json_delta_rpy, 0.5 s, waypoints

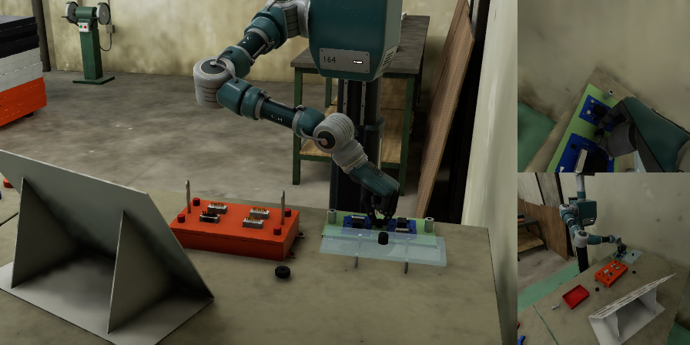R 388 217 26, 1 3 -100, -13 99 3, 1, tips 14 35 124, 19 57 126, 6 43 66, -9 41 58, -21 38 54. Base. Camera 1604 543 624, -83 -43 -37, -46 89 0

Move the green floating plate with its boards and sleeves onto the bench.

{"arm": {"position": {"x": -0.2, "y": 0.0, "z": -2.3}, "rotation": {"roll": -0.1, "pitch": 0.0, "yaw": 0.0}, "grip": 0.06, "thumb": {"thumb_x": -0.5, "thumb_y": -3.6, "thumb_z": 0.3}, "index": {"index_x": -0.1, "index_y": 3.4, "index_z": 0.5}, "middle": {"middle_x": 0.0, "middle_y": 0.0, "middle_z": -0.1}, "ring": {"ring_x": -0.1, "ring_y": 0.2, "ring_z": -0.5}, "little": {"little_x": 0.5, "little_y": -0.1, "little_z": 0.2}}, "base": {"forward": 0.3, "left": 0.1, "turn_left": 0.0}}
